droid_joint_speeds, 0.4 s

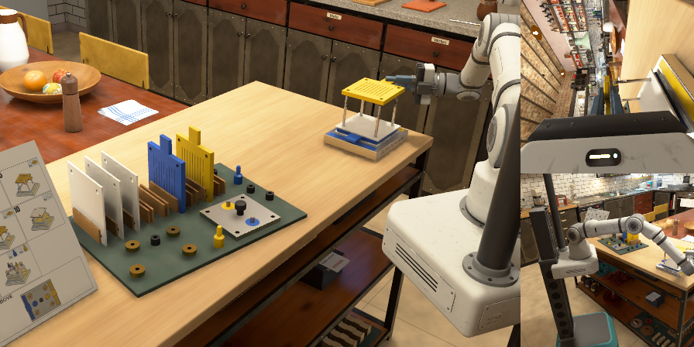R joints 33 73 60 -94 -91 136, 748 -184 161, 50 87 -4, -1 -5 -100, 10. Torso joints 550. Base. Camera -692 854 775, 80 -36 -48, -38 -92 5

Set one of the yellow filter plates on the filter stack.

[0.00, 0.05, -0.03, 0.00, 0.00, -0.01, 1.00, 0.000, 0.000, 0.000, 0.000]
